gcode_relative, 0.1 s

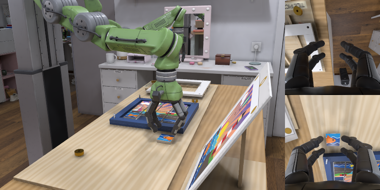R 654 -367 55, 0 0 -100, -100 3 0, 44, tips 18 -30 147, 18 30 147, -18 30 147, -18 -30 146. L 485 425 124, 0 0 -100, 10 100 0, 39, tips 18 27 147, 18 -28 146, -18 -28 146, -18 28 147. Base. Camera 884 -1132 400, -36 89 -29, 93 36 -3

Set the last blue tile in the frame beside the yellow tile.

T1 G91 G1 X0.5 Y-0.7 Z-5.7 A0.0 B0.0 C0.0 S44.2
